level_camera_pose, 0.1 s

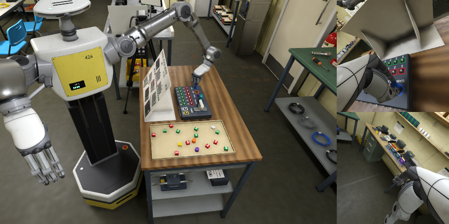R -299 476 312, 0 100 0, 57 0 -82, 104, tips 9 -10 133, 25 112 135, 7 113 135, -11 113 131. L 215 823 1159, -2 100 -1, 79 2 61, 5, tips 16 -37 134, 17 -67 135, 7 -49 68, -11 -46 60. Base. Camera 899, 2 69 73, 100 -3 0
R425619328500600500557500418104t500500500i500500500m500500500r500500500 L554706540498600499579502561005t500500500i500500500m500500500r500500500 B500500500

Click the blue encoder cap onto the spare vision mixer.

L554706540498600499579502561000t503465484i507534483
